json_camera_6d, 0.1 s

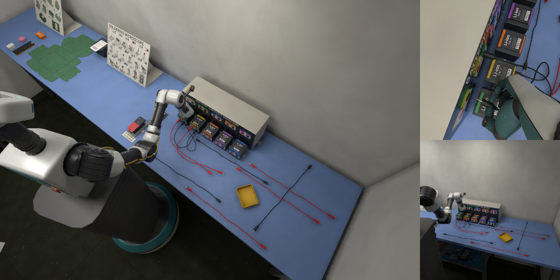R -141 -194 1352, -19 -23 95, 60 74 30, 1, tips 17 35 106, 19 57 108, 7 45 62, -10 42 56, -22 42 51. Base. Camera 1207, -3 -49 -87
{"arm": {"position": [-0.141, -0.194, 1.352], "rotation": [0.774, -0.633, 0.002, 0.603, 0.738, 0.304], "gripper": 0.001, "thumb": [0.017, 0.035, 0.106], "index": [0.019, 0.057, 0.108], "middle": [0.007, 0.045, 0.062], "ring": [-0.010, 0.042, 0.056], "little": [-0.022, 0.042, 0.051]}, "base": [0.000, 0.000, 0.000]}

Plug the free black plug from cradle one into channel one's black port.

{"arm": {"position": [-0.135, -0.199, 1.356], "rotation": [0.721, -0.693, 0.025, 0.648, 0.686, 0.333], "gripper": 0.000, "thumb": [0.020, 0.050, 0.097], "index": [0.022, 0.042, 0.098], "middle": [0.007, 0.045, 0.063], "ring": [-0.010, 0.042, 0.056], "little": [-0.021, 0.042, 0.050]}, "base": [0.000, 0.000, 0.000]}
